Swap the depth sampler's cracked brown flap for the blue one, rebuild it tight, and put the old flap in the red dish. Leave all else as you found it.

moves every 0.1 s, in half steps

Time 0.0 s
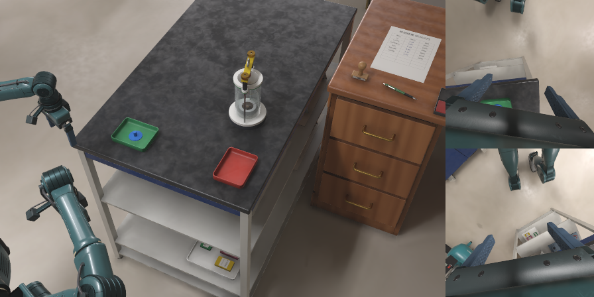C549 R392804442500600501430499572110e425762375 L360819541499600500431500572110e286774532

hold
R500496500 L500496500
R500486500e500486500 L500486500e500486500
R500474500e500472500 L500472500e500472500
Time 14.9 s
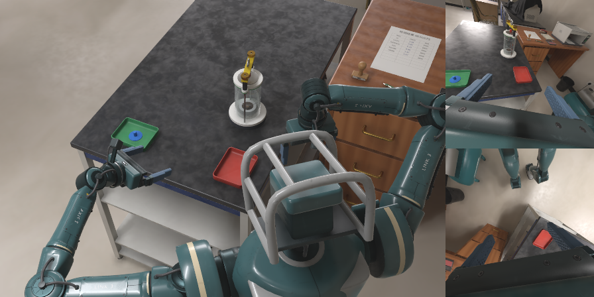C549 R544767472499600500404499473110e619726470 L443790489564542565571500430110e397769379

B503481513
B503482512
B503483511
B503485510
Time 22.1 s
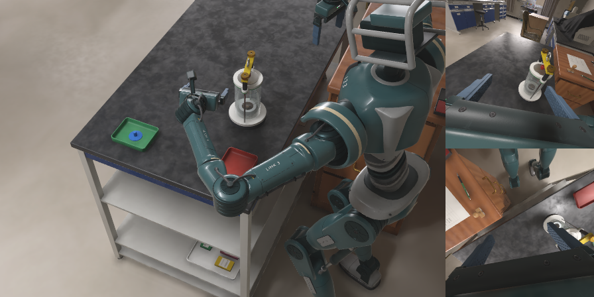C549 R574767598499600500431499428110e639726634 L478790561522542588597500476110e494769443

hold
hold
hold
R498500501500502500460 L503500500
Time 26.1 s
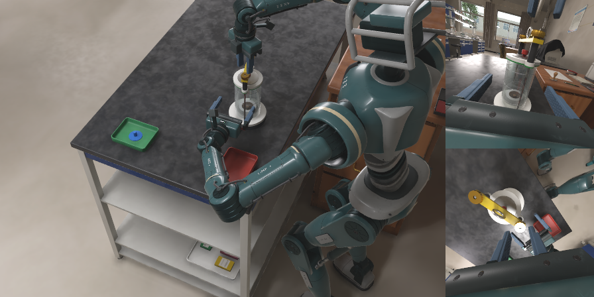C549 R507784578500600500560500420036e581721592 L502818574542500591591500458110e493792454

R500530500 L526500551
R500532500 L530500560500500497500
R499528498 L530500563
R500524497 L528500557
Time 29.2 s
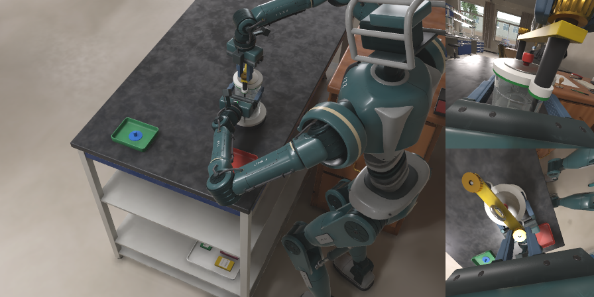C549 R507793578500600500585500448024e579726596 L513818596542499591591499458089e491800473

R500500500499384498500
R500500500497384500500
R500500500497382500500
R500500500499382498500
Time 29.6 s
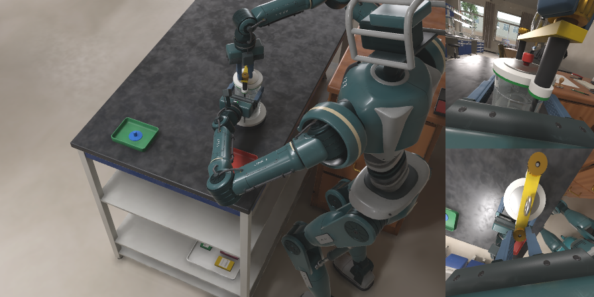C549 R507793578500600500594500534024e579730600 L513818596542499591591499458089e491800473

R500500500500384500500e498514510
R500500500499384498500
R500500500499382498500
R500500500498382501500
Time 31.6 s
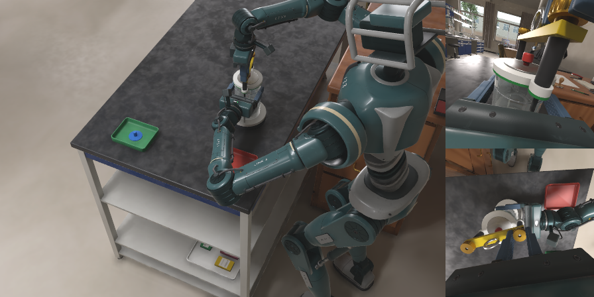C549 R507793578500600500472500404024e576745608 L513818595542499591591499458089e491800473

R500500500500594500500
R500500500501614502500
R500500500503616500500
R500500500502618499500
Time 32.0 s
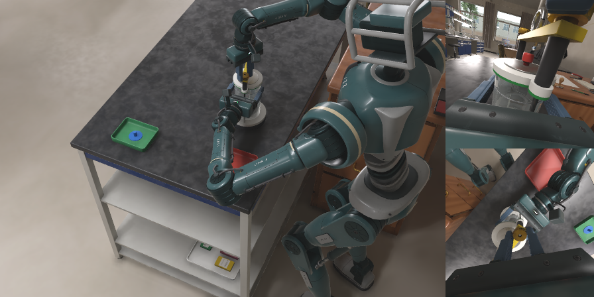C549 R507793578500600500412500452033e576744607 L513818595542499591591499458089e491800473

R500500500500618500500
R500500500501616502500e505482496
R500500500501616502500
R500500500501618502500
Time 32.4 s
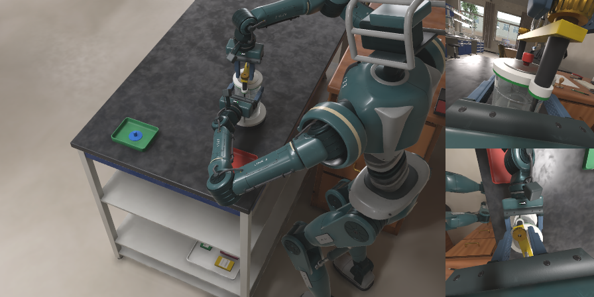C549 R507793578500600500413500549034e577740606 L513818595542499591591499458089e491800473

R500500500500618500500
R500498500500616500500
R500500500502616499500
R500500500502618499500e503478488
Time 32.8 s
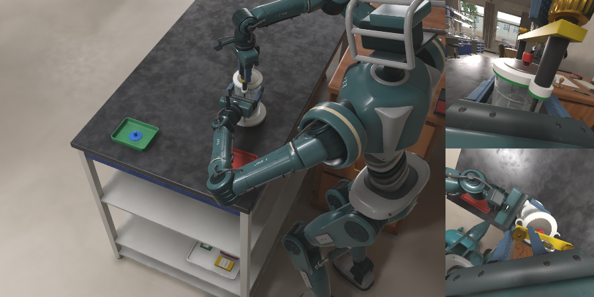C549 R507793578500600500473500596034e577738605 L513818595542499591591499458089e491800473

R500500500501618502500
R500500500501616502500
R500500500500616500500
R500498497502616499500
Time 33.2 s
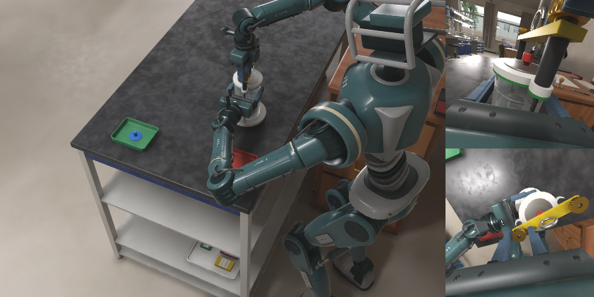C549 R507793579500600500558500581034e578733603 L513818595541499591591499459089e491800473

R502498499503616500500
R500500500501618502500
R500500500500618500500e504478479
R500500500500616500500
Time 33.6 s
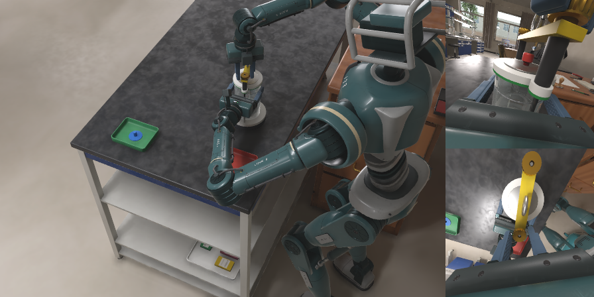C549 R507793578500600500600500505034e579729599 L513818595541499591591499459089e491800472

R500500500502616499500
R500500500502616499500
R500498500501608502500
R500500500501568502500
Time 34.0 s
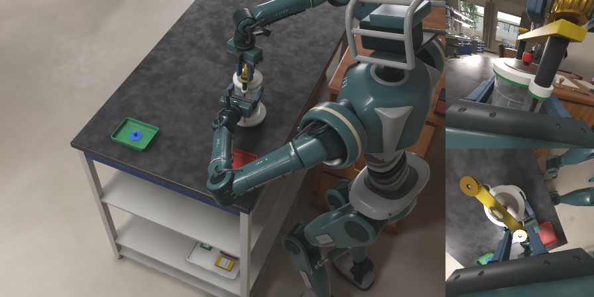C549 R507793578500600500568500427034e579725594 L513818595541499591591499459089e491800473

R500500500500516500482
R500500500499454498500
R500500500499404498500
R500500500500386500500
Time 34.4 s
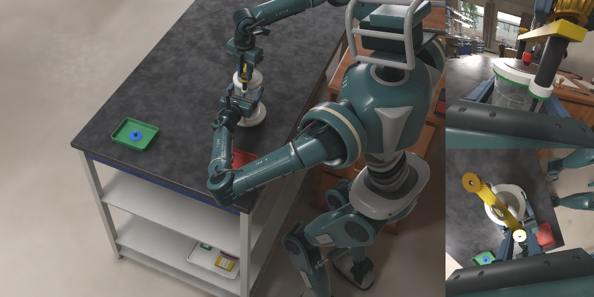C549 R507793578500600500585500448024e579726596 L513818595541499591591499459089e491800473

R500500500500384500500
R500500500499382498500
R500500500497382500500
R501500502499384498500
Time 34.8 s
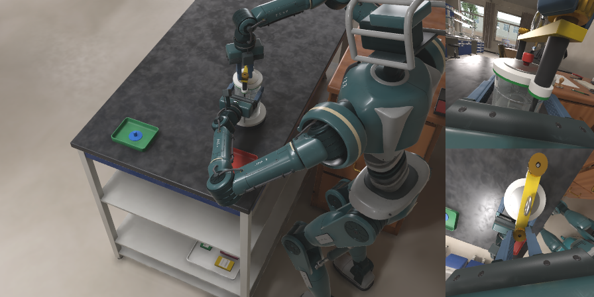C549 R507793578500600500594500534024e579731601 L513818595541499591591499459089e491800473

R501500502499384498500e499514511
R501500502499382498500
R501500502499382498500
R501500502499384498500
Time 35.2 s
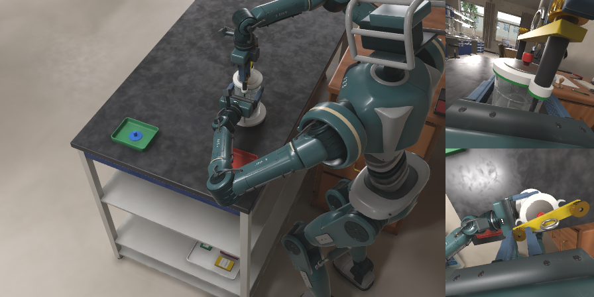C549 R507793578500600500532500595024e578734603 L513818595541499591591499459089e491800473

R501500502499384498500
R501500502497384500500
R501500502497384500500
R501500502499382498500
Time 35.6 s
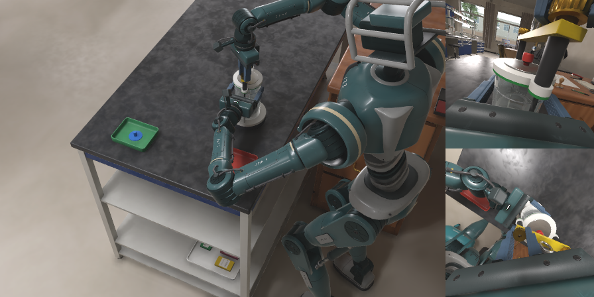C549 R507793578500600500447500585024e577739605 L513818595541499591591499459089e491800473

R501500502499382498500
R501500502499384498500e498510504
R501500502499384498500
R501500502499382498500
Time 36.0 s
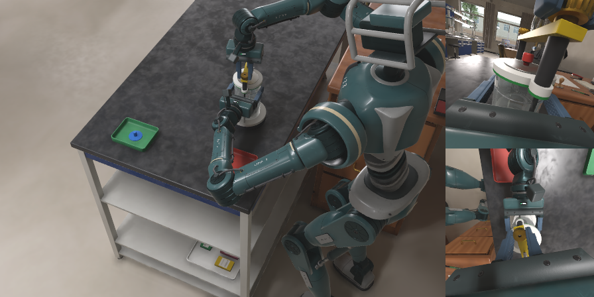C549 R507793578499600500401499511024e577741607 L513818595541499591591499459089e491800473

R501500502499382498500
R501500502499384498500
R501500502499384498500
R501500502499382498500
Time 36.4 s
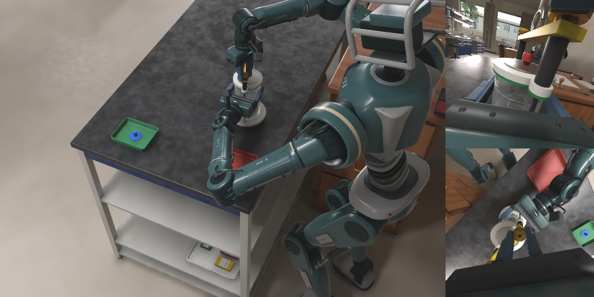C549 R507793578500600500429500429024e576745608 L513818595541499591591499459089e491800473

R500500500499390498500
R500500500500434500500
R500500500500478500500
hold
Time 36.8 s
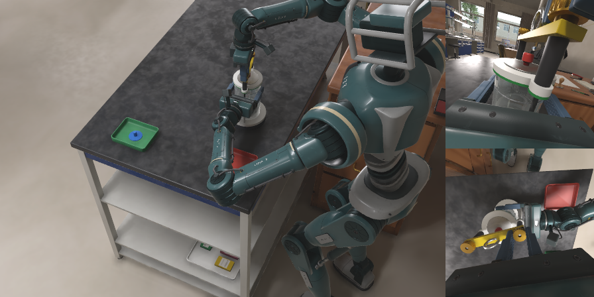C549 R507793578500600500474500403024e576746608 L513818595541499591591499459089e491800473

hold
R500500500500550500510
R500500500502600499500e503484495
R500500500502616499500
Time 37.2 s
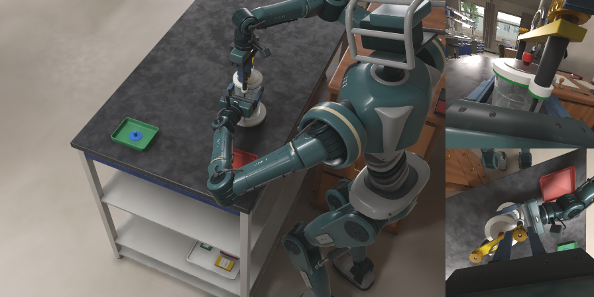C549 R507793578500600500441500419034e576745608 L513818595541499591591499459089e491800472

R500500500501616502500
R500500500501616502500
R500500500500616500500
R499500498500618500500
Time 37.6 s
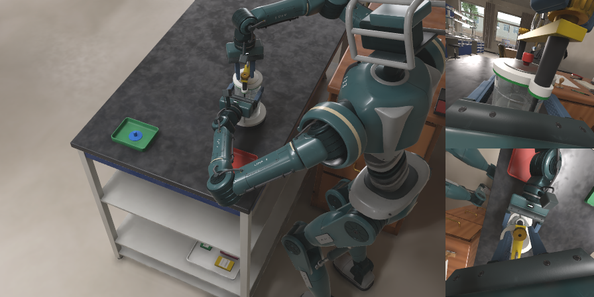C549 R507793578500600500400500495034e577742607 L513818595541499591591499459089e491800473

R500500500501618502500
R500500500503616500500e505480493
R500498500500616500500
R500500500500616500500
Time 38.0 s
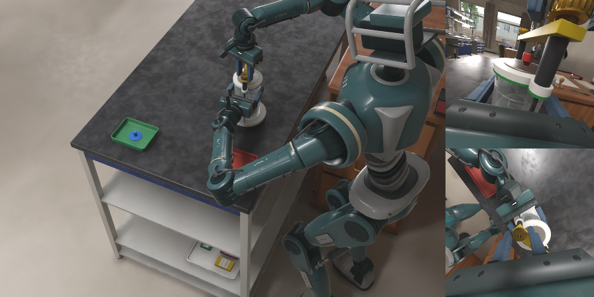C549 R507793578500600500434500575034e577739606 L513818595541499591591499459089e491800473

R501500502501618502500
R500500500503618500500
R502498499502616499500
R499500498500616500500e504478486
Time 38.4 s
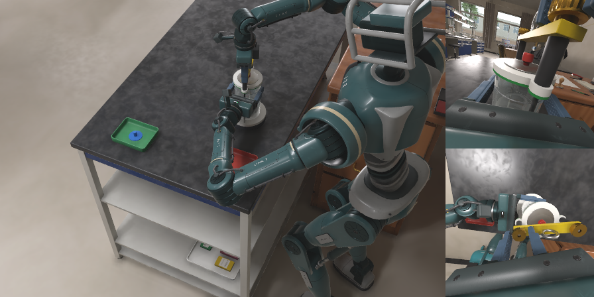C549 R507793578501600500517500598034e578736604 L513818595541499591591499459089e491800473

R500500500501618502500
R500500500501618502500
R500500500500616500500
R500500500502616499500
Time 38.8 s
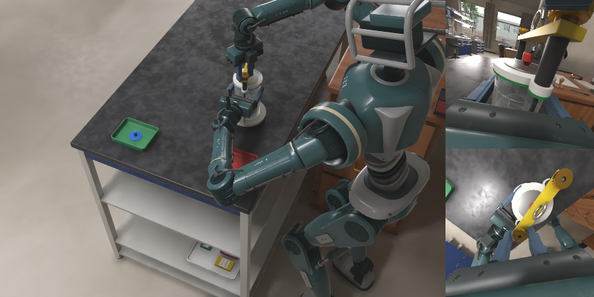C549 R507793578500600500588500548034e579731601 L513818595541499591591499459089e491800473

R500500500502616499500
R500498500501616502500
R500498500501618502500
R502500499500618500500e503478475
